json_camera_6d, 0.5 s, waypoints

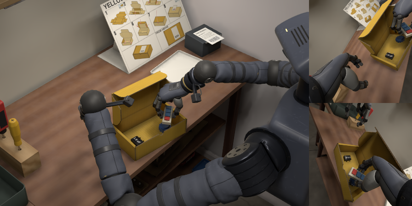R 45 38 1700, -5 72 69, -99 -13 6, 25, tips 15 26 124, 24 66 126, 6 66 125, -10 43 56, -22 42 51. L -175 81 1564, 0 76 65, 20 63 -75, 50, tips 15 -14 125, 23 -79 125, 6 -80 125, -10 -40 66, -21 -39 59. Base. Camera 1227, 1 -76 -64
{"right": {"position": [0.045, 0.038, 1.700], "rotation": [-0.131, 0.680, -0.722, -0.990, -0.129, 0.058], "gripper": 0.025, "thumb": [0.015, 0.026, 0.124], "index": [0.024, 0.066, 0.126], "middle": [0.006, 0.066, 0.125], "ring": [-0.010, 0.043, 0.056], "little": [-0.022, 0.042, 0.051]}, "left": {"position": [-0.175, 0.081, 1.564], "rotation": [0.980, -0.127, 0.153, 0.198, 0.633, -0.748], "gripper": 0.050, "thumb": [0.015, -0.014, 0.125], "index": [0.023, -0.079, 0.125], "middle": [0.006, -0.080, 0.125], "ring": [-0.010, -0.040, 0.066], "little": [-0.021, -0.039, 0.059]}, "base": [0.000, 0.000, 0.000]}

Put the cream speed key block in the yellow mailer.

{"right": {"position": [-0.010, 0.093, 1.749], "rotation": [-0.100, 0.640, -0.761, -0.995, -0.072, 0.070], "gripper": 0.010, "thumb": [0.017, 0.047, 0.118], "index": [0.022, 0.054, 0.122], "middle": [0.006, 0.058, 0.121], "ring": [-0.010, 0.043, 0.056], "little": [-0.022, 0.042, 0.051]}, "left": {"position": [-0.175, 0.081, 1.565], "rotation": [0.980, -0.128, 0.152, 0.198, 0.634, -0.748], "gripper": 0.051, "thumb": [0.016, -0.014, 0.125], "index": [0.023, -0.080, 0.125], "middle": [0.006, -0.080, 0.125], "ring": [-0.010, -0.040, 0.066], "little": [-0.021, -0.039, 0.059]}, "base": [0.000, 0.000, 0.000]}
